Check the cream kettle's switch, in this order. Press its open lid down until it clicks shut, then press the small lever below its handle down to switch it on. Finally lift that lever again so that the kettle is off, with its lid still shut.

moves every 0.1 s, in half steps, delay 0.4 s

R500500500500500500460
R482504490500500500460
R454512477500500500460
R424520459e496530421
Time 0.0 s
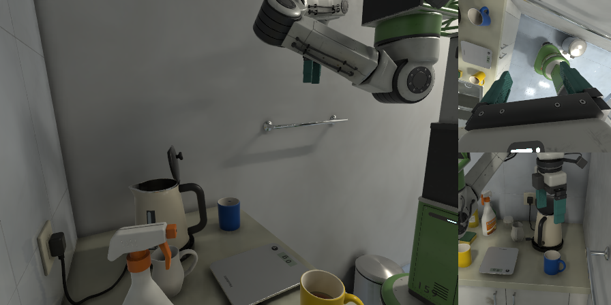C512 R580486491496600502556500583094e535450422

R406524447500498503460e507526396
R396528438499490510460e525508384
R391530436500480518460e532504391
R390530432501474527460e544490396
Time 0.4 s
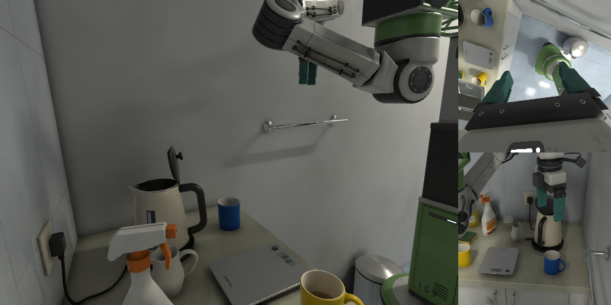C512 R574487488496600503556500583086e534453418

R389532430503470531460e545500404
R391532428506468534460e537522413
R392532429507468535463e530542421
R393532428509468536500e545522423
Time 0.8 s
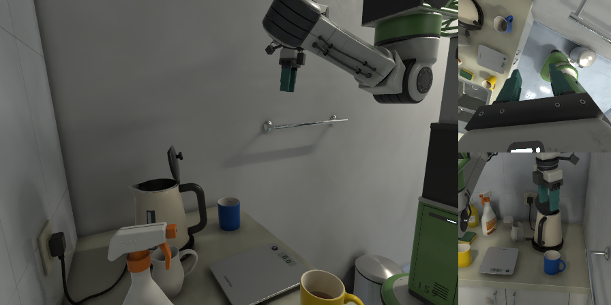C512 R554493477490599502550503587055e538456396

R395534426510468537500e551518425
R396534425511470536500e543536431
R399538427512474532500
R411536435512478529500
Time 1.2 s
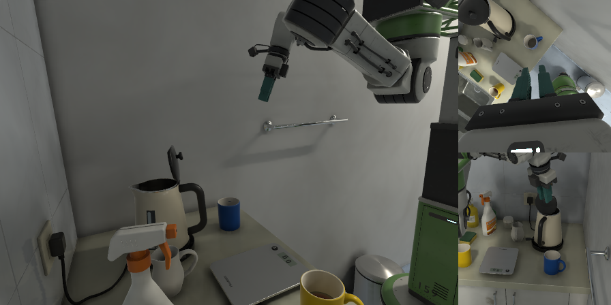C512 R528501460465594500525509596014e546461377

R426534445510484522500
R450522466507490514500
R478510486504496508500
R496500499
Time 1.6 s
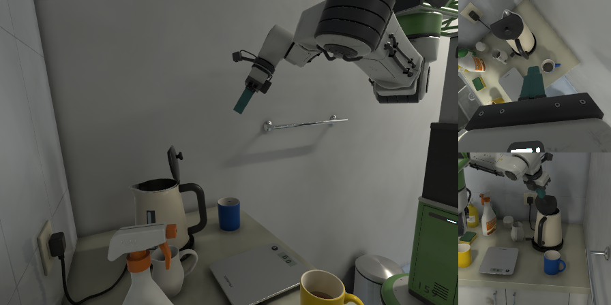C512 R507508444444583498503504600000e555468363

hold
hold
hold
hold
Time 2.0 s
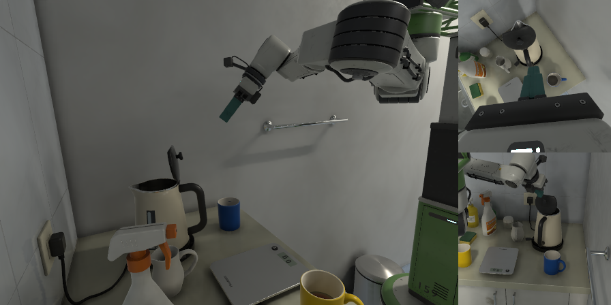C512 R499512438437578498497500600000e558477357

hold
R500498503
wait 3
R482520490500498497500
R463544482500498494500
R450564476501500490500
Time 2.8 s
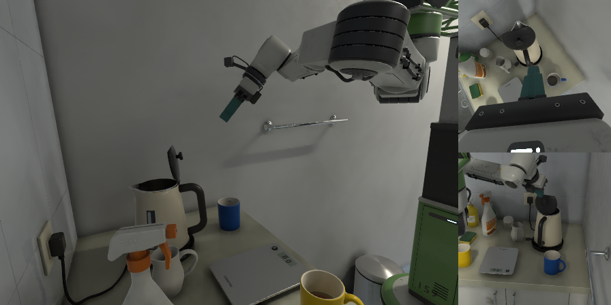C512 R499512438437578498497500600000e558477357

R447572473502500488500
R444574471500498487500
R442570469500498487500
R440556475501500490500
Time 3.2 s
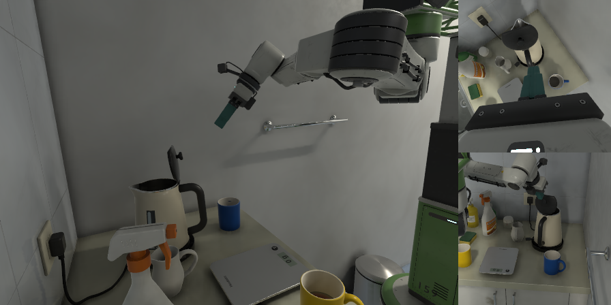C512 R493518436439579497496500600000e558480357

R442540479501500493500
R445518487
R448502490500500497500
R448494493
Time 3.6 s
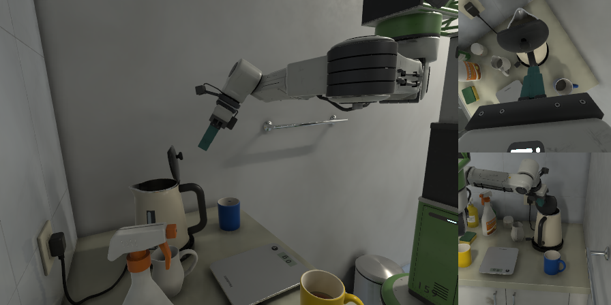C512 R481533430447585497495500600000e557489357

R446496493
R440504494
R434510491
R431516491
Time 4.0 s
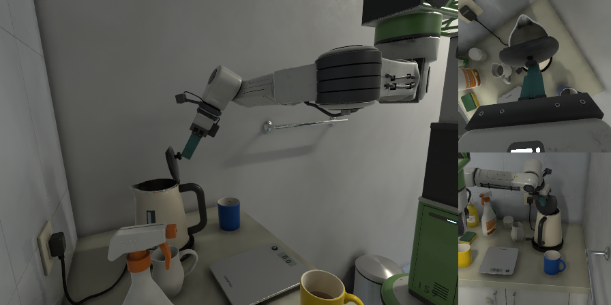C512 R469537427450587498495500600000e553491361

R436522492
R447526494
R463526495
R476522498
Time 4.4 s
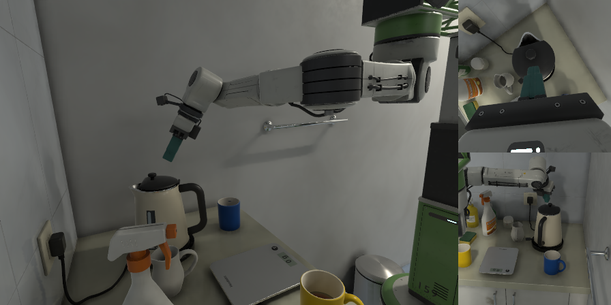C512 R456538425450587498495500600000e548491366

R484518497
R490516499
R496516499
R500516500
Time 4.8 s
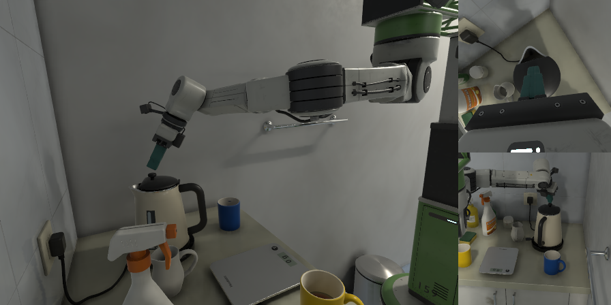C512 R446544424450587498495500600000e543494372

hold
R500514500
hold
hold
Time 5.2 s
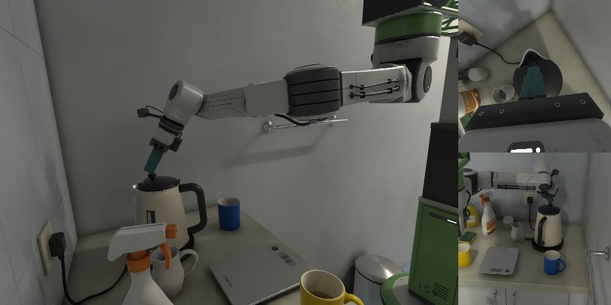C512 R444546424450586498495500600000e543496374

R513492488498504499500
R529476475496510499500
R553468453491524498500
R573480439486538498500
R582508431483548499500e583482415
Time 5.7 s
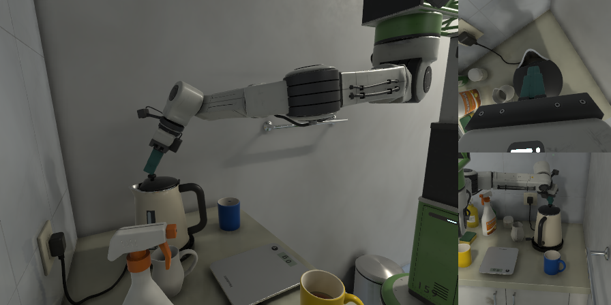C512 R444546424449586498495500600000e543496374

R578538435483554499500
R565568448482556500500
R551592462480556502500
R532606478480554502500
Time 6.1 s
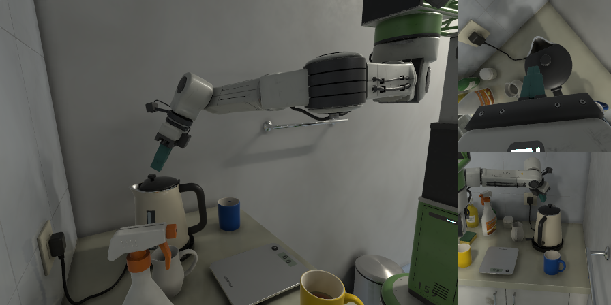C512 R452542417450587500508505600000e552492362

R518612489483550501500
R504614495487540502500
R496610502492528504500
R493592505495516503500
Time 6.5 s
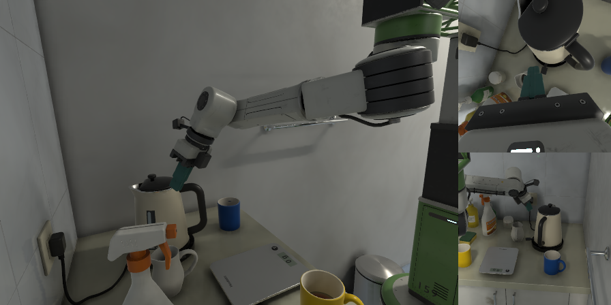C512 R468555404451587508549520585000e567495350

R492568504
R496536502
R499512502
hold
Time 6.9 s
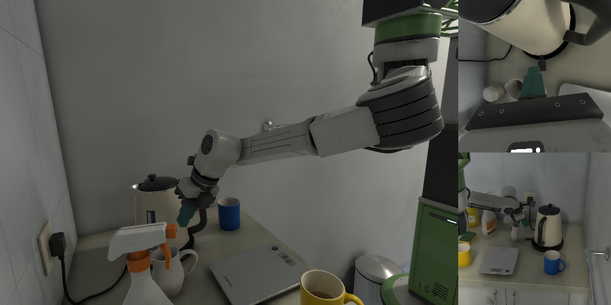C512 R469579402453587514571528565000e568507350

hold
hold
hold
hold
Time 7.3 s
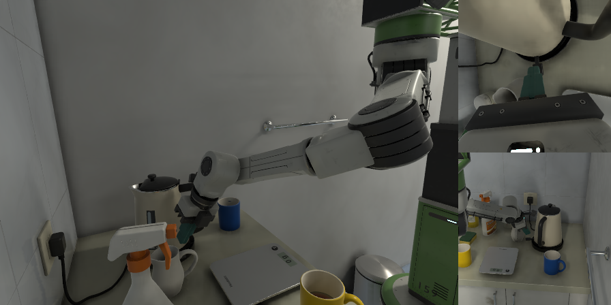C512 R468588403453587514573529562000e567513353

R501498498
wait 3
R492520501e489504509
R485538503
R485542503
R493536502
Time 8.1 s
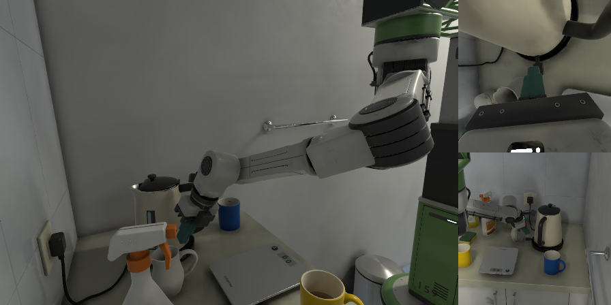C512 R468588402453587514572529563000e567513352

R497530500
R501522498500500500525
R515510492493498502500
R526500485489496504540
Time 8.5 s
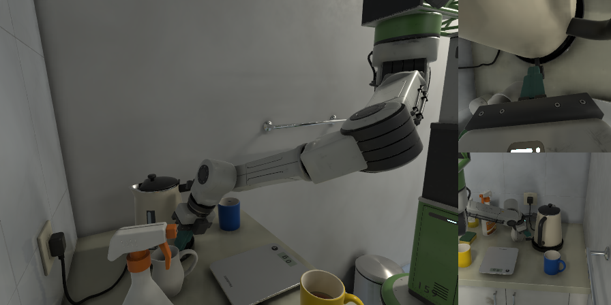C512 R466594403453587514572529563000e565516355

R520494488492496504500
R508498496
R503500500
hold
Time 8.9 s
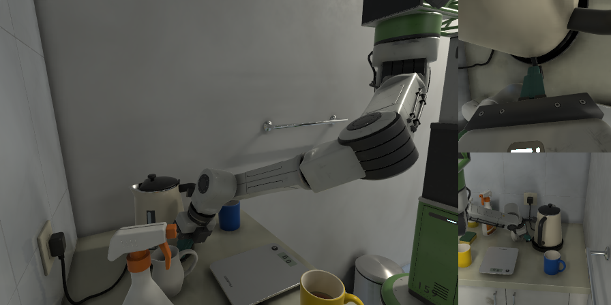C512 R467599402452587512572531562000e566519356

hold
hold
hold
R492512504
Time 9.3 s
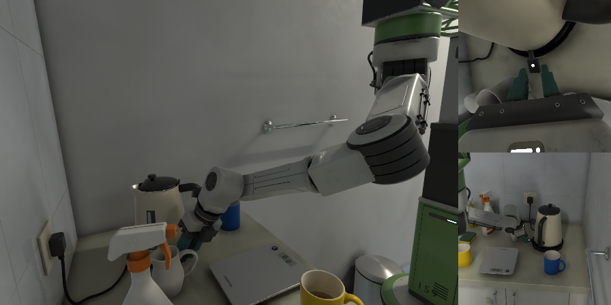C512 R469598401451587508570534562033e568520354

R485526505500500500488
R486526504
R490516502
hold
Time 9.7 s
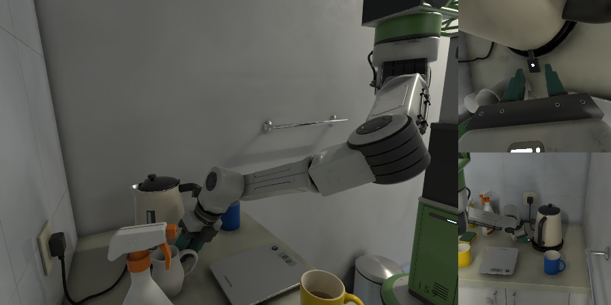C512 R469598401451587508570534562040e568520354

R499502502
hold
R501500498500500500494
hold
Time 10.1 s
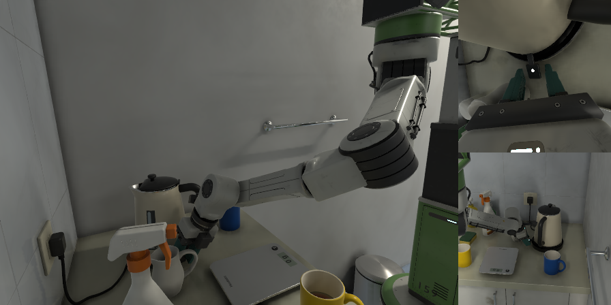C512 R467603401451587509571534562039e566523357

R503500500497500497500
R503496500488500490500
R504490498480502483495
R503486500485502487500
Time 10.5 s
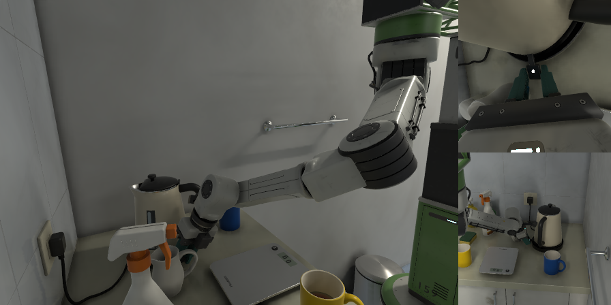C512 R466603401451587508570534562026e566523357

R503486500494502495510
R502490501
hold
R502498501
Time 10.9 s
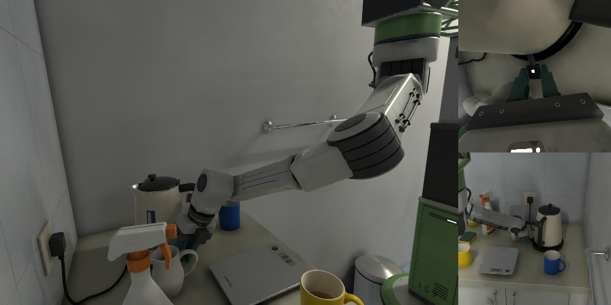C512 R467602401458591500573534560026e562519359

hold
hold
R508480496505500504500
R519458490509500508500
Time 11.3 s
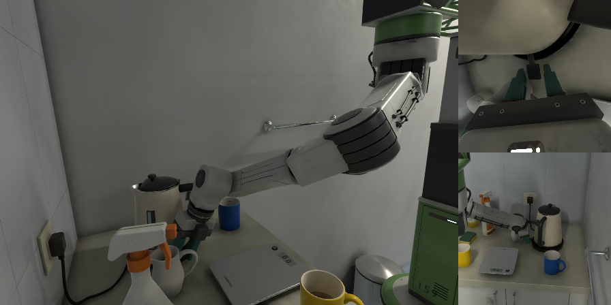C512 R467601401458591499573534559037e560517360

R530438483512500510500
R538428483512500510500e561468447
R545422484509500508500e558456450
R551422483504500501540
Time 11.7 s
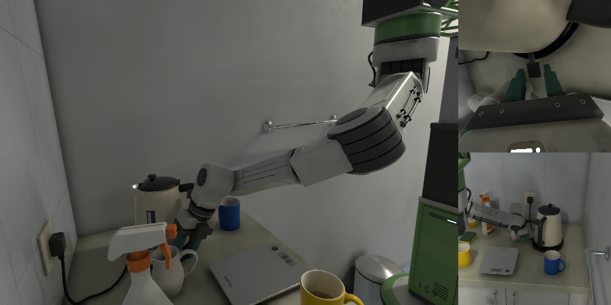C512 R468598400457590501573534559037e561517359

R552424482501500498540
R552426482500500500540
R546438486500500500540
R536454491501500498540e537476481
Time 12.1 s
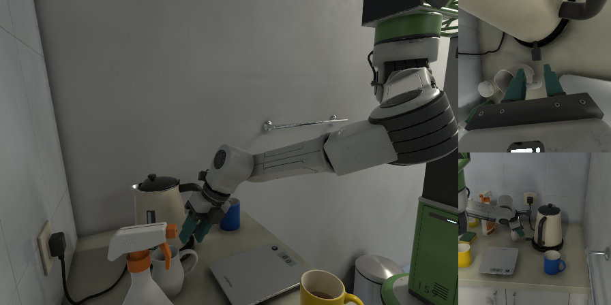C512 R477583397451587508571534562037e573510348

R520474496498500499540e521496491
R507490498498500499534e508500496
hold
hold
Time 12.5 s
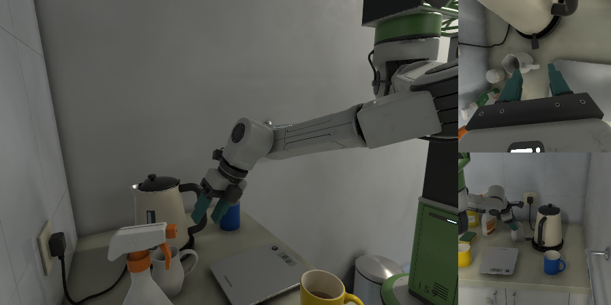C512 R487569394451587508571534562055e583500341

hold
hold
hold
hold
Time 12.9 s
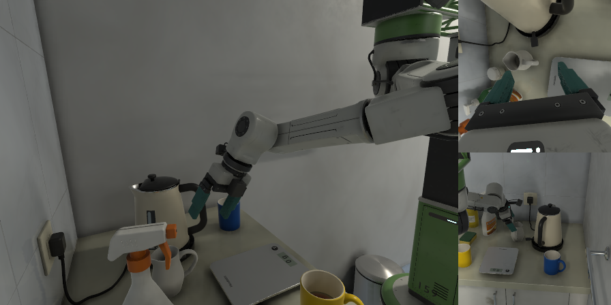C512 R489566393452587507571534562091e586499340

hold
hold
hold
hold
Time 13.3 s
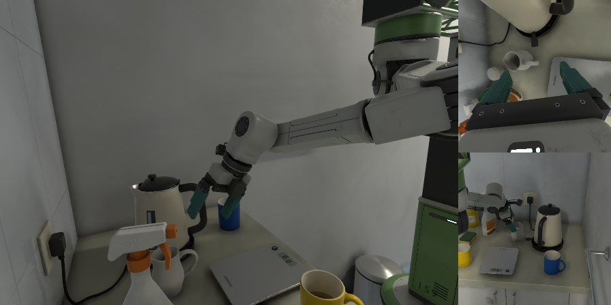C512 R489566393452587507571534562094e586499340

hold
hold
hold
hold
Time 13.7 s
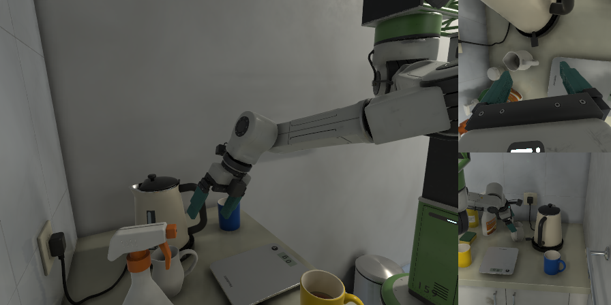C512 R489566393452587507571534562094e586499340

done
